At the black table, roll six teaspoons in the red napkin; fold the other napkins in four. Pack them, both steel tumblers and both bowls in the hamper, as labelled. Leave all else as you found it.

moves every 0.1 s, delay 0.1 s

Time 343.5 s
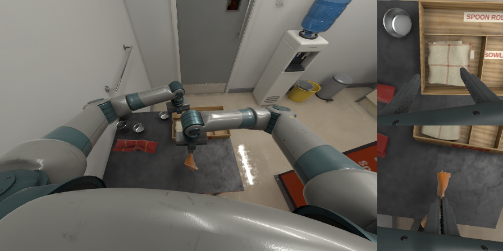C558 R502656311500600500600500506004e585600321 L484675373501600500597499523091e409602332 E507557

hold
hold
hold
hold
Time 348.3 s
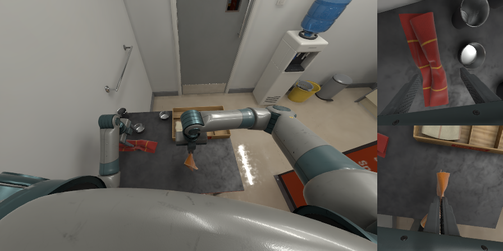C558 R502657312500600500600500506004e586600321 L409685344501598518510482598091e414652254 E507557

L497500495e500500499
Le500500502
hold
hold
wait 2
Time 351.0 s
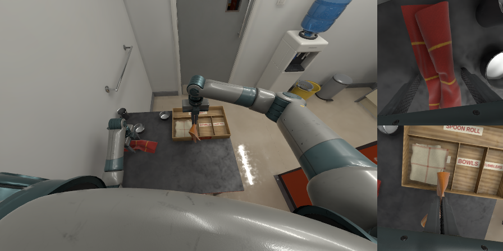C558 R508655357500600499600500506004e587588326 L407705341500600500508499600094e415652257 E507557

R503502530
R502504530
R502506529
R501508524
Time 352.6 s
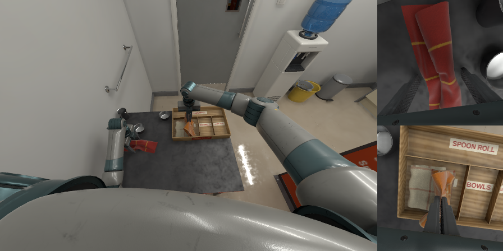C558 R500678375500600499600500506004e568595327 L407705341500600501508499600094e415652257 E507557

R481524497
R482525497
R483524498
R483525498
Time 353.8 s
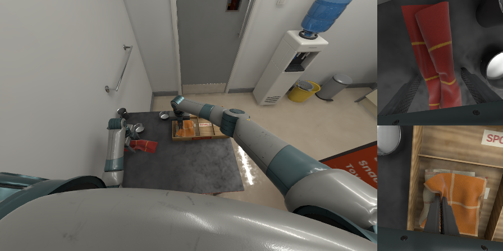C558 R486700374500600500600500506004e545605321 L407705341500600501508499600094e416652257 E507557

hold
hold
R499499499500500500506 L501499501499500500495
R498499499500500500513 L501499502
R496499499 L501499503500500500495
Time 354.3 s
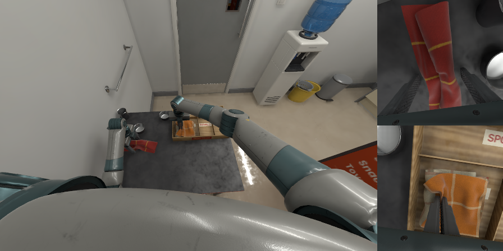C558 R485701374500600500600500506007e545605320 L407705341500600500508500600088e416652257 E507557

R496499498500500500508 L501499503
R495499498 L501498503501501500495
R496499498500500500509 L501498502
R495499498 L501498502500500500495
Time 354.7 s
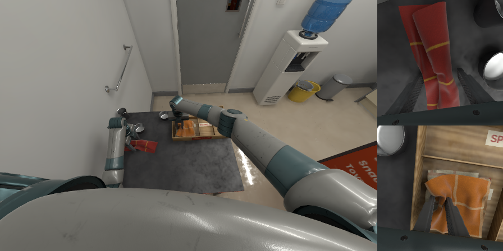C558 R484701374501600500600499506025e543605320 L407705342500600500508500600078e416652258 E507557

R496499498 L501499503
R497499499 L501499503500500500495
R500498499 L501499503
R501496499 L501499502500500501495
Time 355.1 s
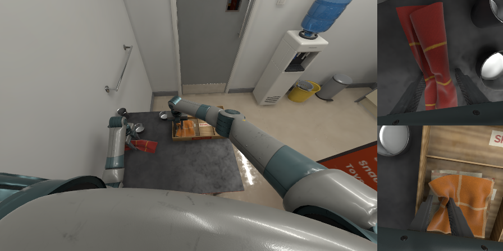C558 R482701374501600499600499506033e541604320 L407705344501600500509500600068e416652260 E507557

R501493499 L501499502
R501491499 L501499502500500500495
R501489499 L501499503
R501486498e507492504 L500499503500500500495
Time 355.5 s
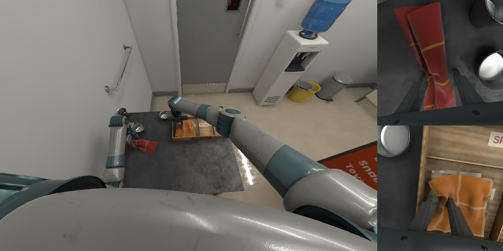C558 R482699374501600500600499506034e541604320 L407705344500600500509500600059e416652261 E507557

R502483499 L501499503
R502480498 L501499502500500500495
R503479499
R503479499 L501498499500500500495
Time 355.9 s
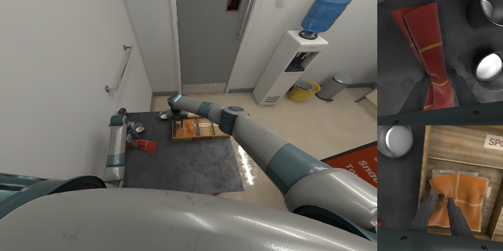C558 R482695374501600500600499506034e545602322 L408705346500600500509500600049e416651262 E507557

R503480499
R502486498 L500498499501500500495
R502492499
L500499499500500500495
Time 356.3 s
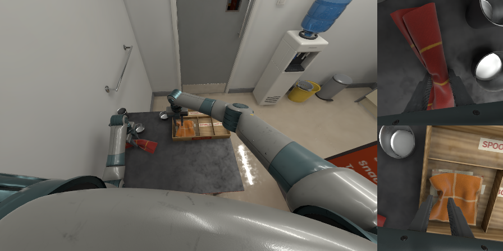C558 R483688374500600500600500506034e548599324 L408705346500600500509500600039e416651262 E507557

hold
L501499499500500500495
hold
L501499499500500500495
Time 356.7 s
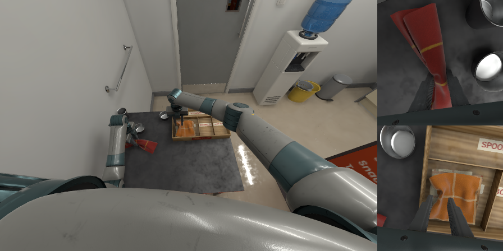C558 R483688374501600500600500506034e548599324 L407705346500600500509500600029e416651262 E507557

hold
L501499499500500501495
hold
L501499499501500500495
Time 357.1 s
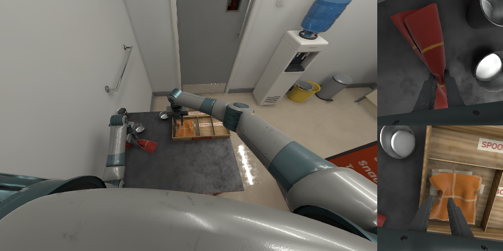C558 R483688374501600499600500506034e548599324 L407705346500600500509500600020e416651262 E507557

hold
L500499499500500500495
hold
L501499499500500500497
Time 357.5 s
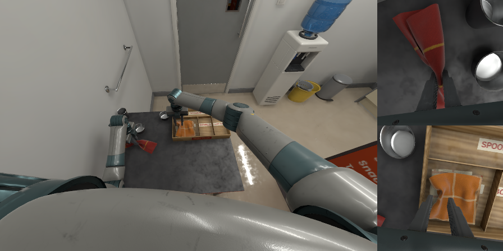C558 R483688374501600499600500506034e548599324 L407705346500600500509500600012e416651262 E507557

L501499499
L501499499500500500497
L501499499500500500497
L501499499500500500497
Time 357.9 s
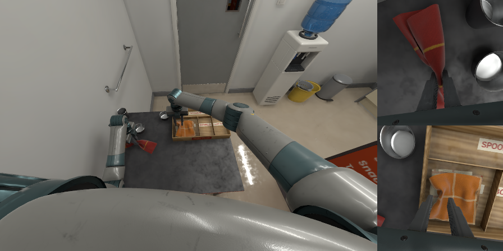C558 R483688374501600499600500506034e548599324 L407705346500600500509500600012e416651262 E507557

L501499499500500500497
L501499499500500500497
L500499499500500500497
R503500500501500501495 L501496500501500500497
R506502501 L501490500502500500497
R510505503500501502495 L502484501503500500497
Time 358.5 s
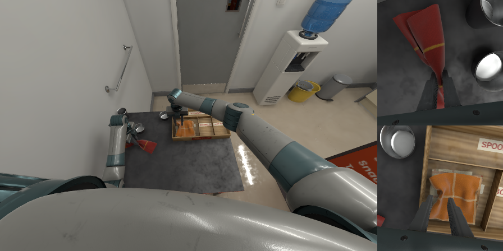C558 R483688374500600500600500506029e548599324 L407705346500600500509500600012e416651262 E507557

R512508505500500503500 L502479501504500501497
R513510506500500504495 L503478502504500501497
R513511505500500504500 L503477502505500501500
R510513503 L504477503505500500500
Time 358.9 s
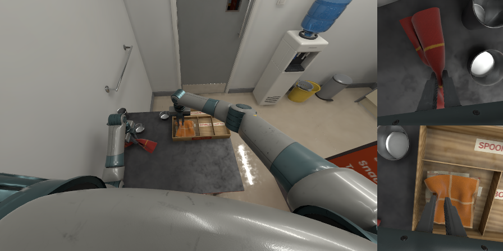C558 R486691376498600500600502506019e551601323 L408699346500600504509496600012e416652261 E507557

R506515501 L504477503505499500500
R503515500 L506478504504499500500e500499504
R501514500 L507479506504498500500e501499505
R501512499 L508480507505498500500
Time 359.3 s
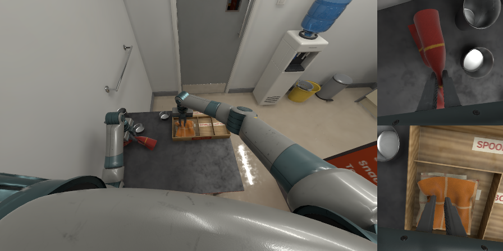C558 R488696377495600499600505505019e552603322 L409692348499600510508490599012e416652261 E507557

R501510498 L509480508505498500500
R502507498 L510480508505498500500
R501504499 L510479508505498500500
R501503499 L509480507505497499500
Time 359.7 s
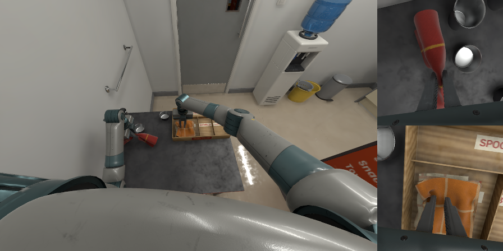C558 R489700377495600499600505505019e550605321 L412686351499599515506485599012e418652262 E507557

R501502499 L508481507505498500500
R500502499500500500505 L507483506504498500500
R498500499 L507485505503498500500
R497499498500500501508 L506489504
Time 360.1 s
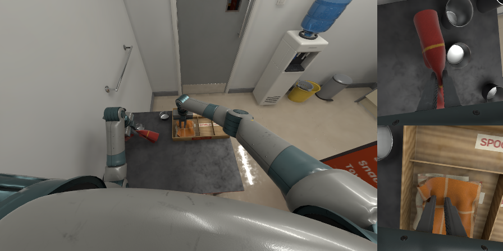C558 R489701377495600499600505505022e549605321 L414680353499598520503480598012e420652263 E507557

R496498498
R497499498501500500506 L502497500501500500500
R496499499 L501498499
R497499499500500500506
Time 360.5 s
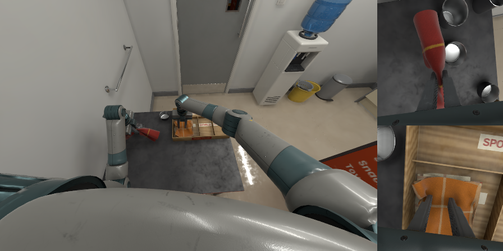C558 R487701377495600499600505505036e548605320 L415678355499598522502478598012e421652265 E507557

R497498499500500500500
R497498498500500500506
R496498498
R496499498500500500507
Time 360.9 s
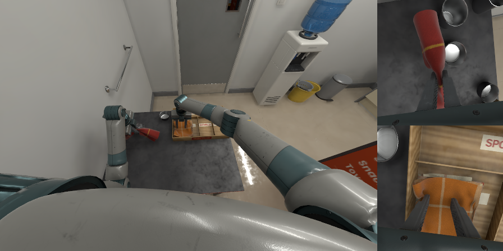C558 R486701377495600500600505505048e546605320 L415678355499597522502478597012e421652264 E507557

R496499498
R497499498
hold
R500499499
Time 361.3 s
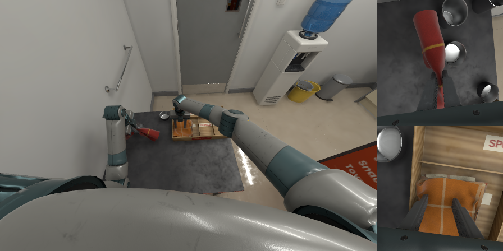C558 R484701377495600499600505505054e544605320 L415678355499597522502478597012e421652264 E507557

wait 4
R502500499
R504500499
R506500499
R508500499
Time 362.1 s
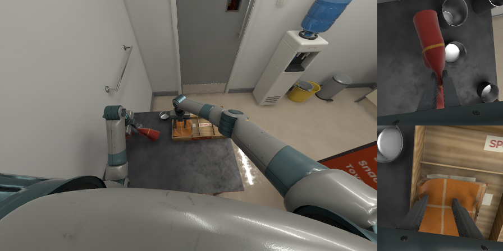C558 R484701377495600499600505505054e544605320 L415678355499597522502478597012e421652264 E507557

R508499499
R508499499
R508498499
R508498499
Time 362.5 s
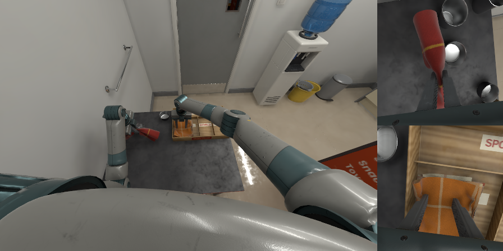C558 R487702377495600499600505505055e546605320 L415678355499597522502478597012e421652264 E507557

R508499499e507497502
R508499499e506497502
hold
R503497498
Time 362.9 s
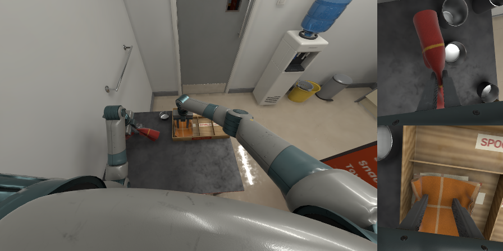C558 R489701377495600500600505505054e549605321 L415678355499597522502478597012e421652265 E507557

R501493498
R501487498
R501480499
R502475499
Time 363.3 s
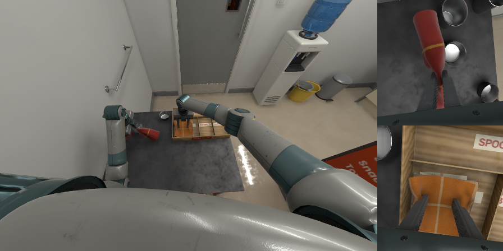C558 R489700377495600500600505505055e551604321 L415678355499597522502478597012e421652265 E507557

R503471498
R504469497
R508469495500500499500
R511471494500500498500
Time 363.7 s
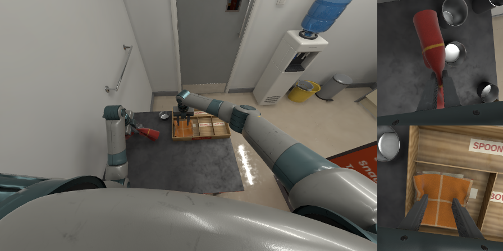C558 R490691377495600500600505505055e556601323 L415678355499597522502478597012e421652264 E507557

R512473493500500497500
R513476493500500497500
R512480493e512489505
R511483494500500498500
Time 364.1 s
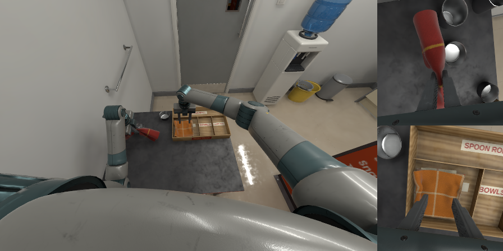C558 R493682375498600500600502505055e562598325 L415678355499597522502478597012e421652264 E507557

R508486495
R506489495
hold
hold
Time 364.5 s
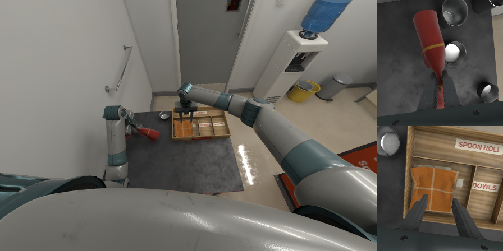C558 R496678374500600500600500505055e566595326 L415678355499597522502478597012e421652264 E507557

hold
hold
R507497497500499500503 L506495502501499500500
R514496494501498500506 L512491506502499500500
R523494491502497501500 L520486511504498500500
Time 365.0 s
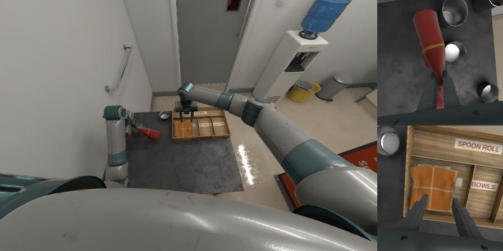C558 R497677373500600500600500505055e567595326 L416678355499597523502478597012e421652264 E507557

R530493489503497502506 L525483515505497500500
R537492487504496502500 L529481518506496499500
R544490485505495503507e555497489 L533480520506496499500
R550489482506493503500e563494485 L534482520505497499500
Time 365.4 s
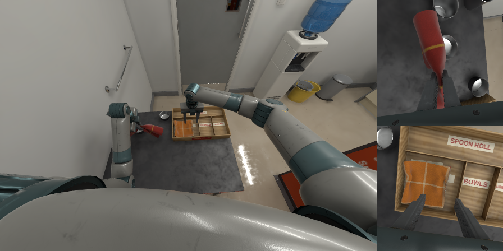C558 R505675371498600503600501509067e579595325 L423673359499596527499473596012e427652268 E507557

R555488481506493503508 L536485519504498500500
R558487480506493503500 L538489518e522497520
R558487479506493503507 L540493517501499500500e523496520
R558487479506493503500 L540496517e523495520
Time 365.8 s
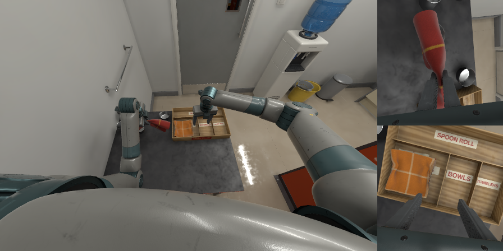C558 R522671365494599511598504517081e601593318 L434668366498595532496468595012e435651274 E507557

R556487478506492503506 L540497517
R554489476506492503500 L540498517
R552492472507491503506 L540497517499500499500
R550494467508491503500 L540498516
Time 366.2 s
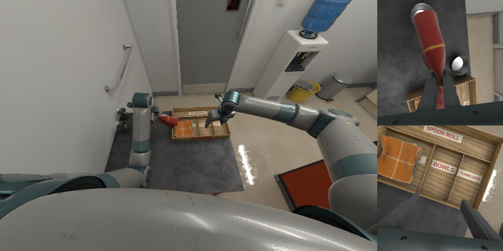C558 R541667358490598518596506526094e623590306 L447667373498595532495468595012e442650280 E507557

R549495464510490503506 L539497516
R549495463510490503500e554484438 L539498516
R548496462510489503506e550480436 L539497517500500500500
R547496463510489503500 L539498517
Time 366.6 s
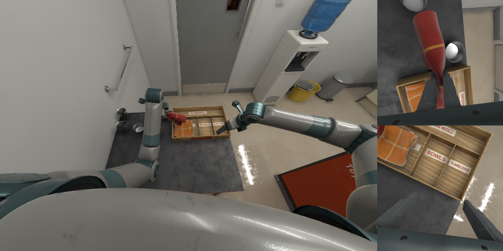C558 R558665347484595526593506537106e641586287 L461667378499595530495470595012e451647286 E507557

R545497464509490503504 L539498517e522488519
R543496466509491503500 L539498516499501500500
R539496469508491503504 L539497517
R535496471508492503500 L539497517
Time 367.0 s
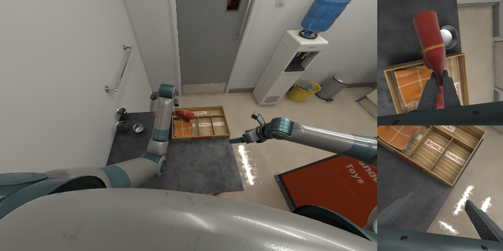C558 R574665335477591535587504549116e656579265 L474667385498596529495471595012e459643292 E507557

R532496474507493502503 L539498517500500499500
R528496477506494502500 L539498517500500499500
R524497480505495502500 L539498517e521482519
R520497483504495502500 L537499518e511481523
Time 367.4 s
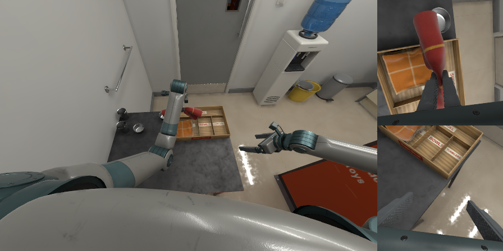C558 R586663327471587540583502556123e662570247 L488667391498596528495472596012e467638297 E507557

R517498486504496501503 L536501519500500500500e507481525
R513498489503497501500 L533505521
R509498491502498500500 L531509523
R505498494 L528512524500500499500
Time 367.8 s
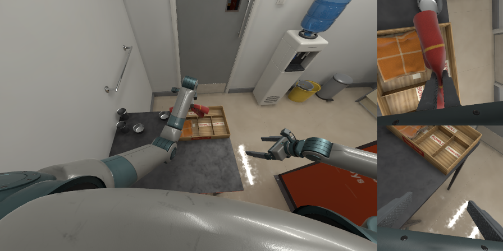C558 R592663322467584542579500561126e664565238 L500668398498596528495472596012e471632305 E507557

R502499496501499500500 L525515524
R499499498 L518517521
L512519517
L506519512
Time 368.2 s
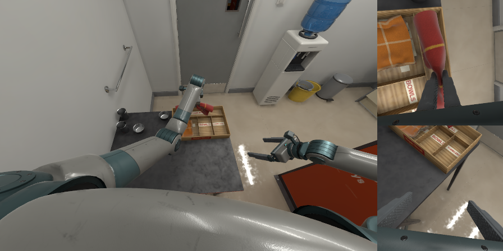C558 R594663320466584543579500562126e664563236 L509673406498596527495473596012e476625311 E507557

L502518509
L500515506
L499511504
L499506502
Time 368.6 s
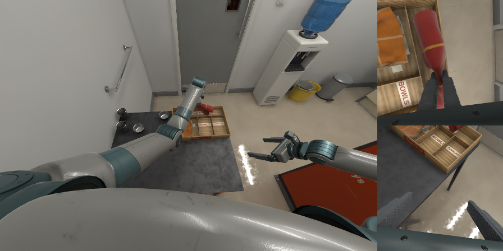C558 R594663320466584543579500562126e664563236 L511680410498596527495473596012e477622314 E507557

hold
hold
hold
hold
hold
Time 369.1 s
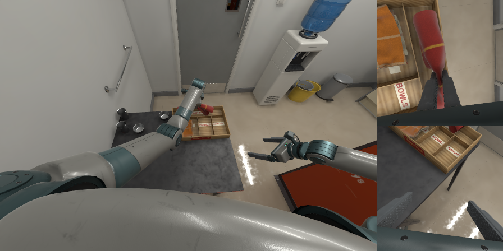C558 R594663320466584543579500562126e664563236 L511682411499596528495472596012e476621314 E507557

R498499499 L498498499
R497499499 L497498499
hold
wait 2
R498499499 L499503499
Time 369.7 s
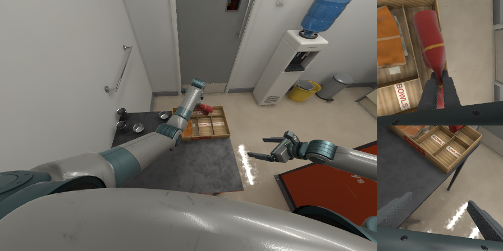C558 R593663320466584543579500562126e664564236 L511682411499596528495472596012e476622314 E507557

L499508500
L499512500
L498513500
L498514500
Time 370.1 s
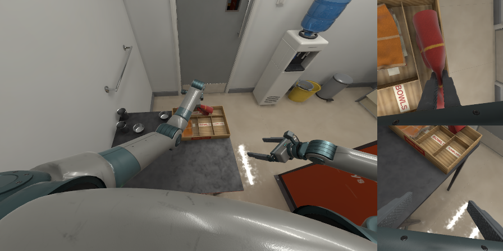C558 R593663320466584543579500562126e664564236 L511685411498596527495472596012e476621314 E507557

L498514500
L499514500
L499514500
L499514500
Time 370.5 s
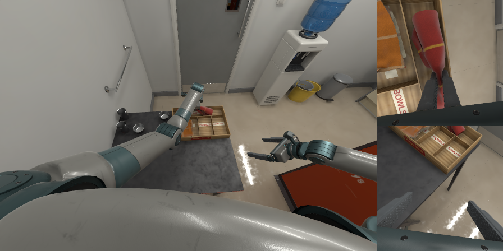C558 R593663320466584543579500562126e664564236 L510690411498596527495472596012e476621315 E507557

L499514499
L499514499
L499514499
L499514499
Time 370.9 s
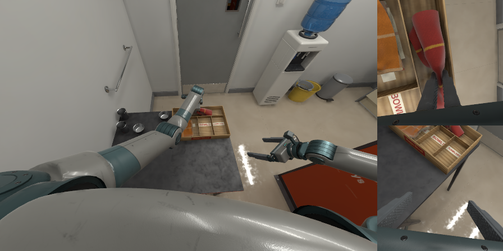C558 R593663320466584543579500562126e664564236 L510696412498596528495472596012e476620316 E507557

L499514500
L499512499
L499509500
L499505499
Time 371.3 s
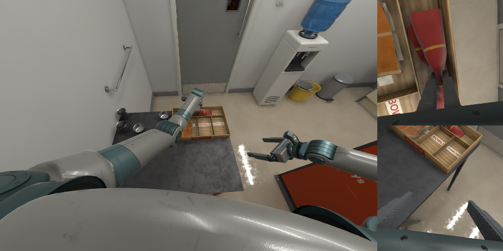C558 R593663320466584543579500562126e664564236 L510701412498596527495473596012e476619317 E507557

hold
hold
L499498498500500500497
hold
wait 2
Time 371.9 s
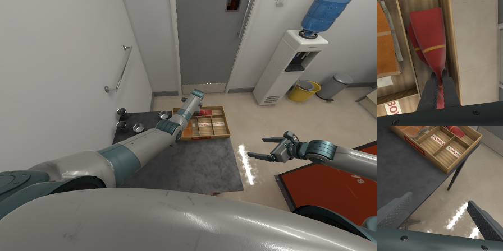C558 R593663320466584543579500562126e664564236 L510702412498596527495472596012e476618317 E507557

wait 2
L499498498500500500505
L499497497
L499497497500500500510
hold
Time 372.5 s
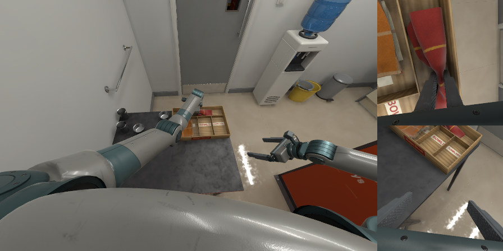C558 R593663320466584543579500562126e664564236 L511702412498596527495473596025e476618317 E507557

L498498497500500500508
L499498497
L499498497
hold
